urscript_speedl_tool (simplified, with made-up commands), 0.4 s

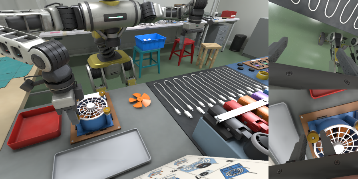R -194 329 288, -1 100 1, -35 -1 94, 31. L 319 251 763, 0 100 0, -88 0 -47, 110. Base. Camera 1223, 0 60 80, 100 0 0

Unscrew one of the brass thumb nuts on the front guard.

right: speedl(in_tool([0.000, 0.000, 0.000, 0.00, 0.00, 2.16]), a=5)
right: rq_move(184)
left: speedl(in_tool([0.000, 0.000, 0.000, 0.00, 0.00, 0.00]), a=5)
left: rq_move(0)
set_base([0.000, 0.000, 0.000])
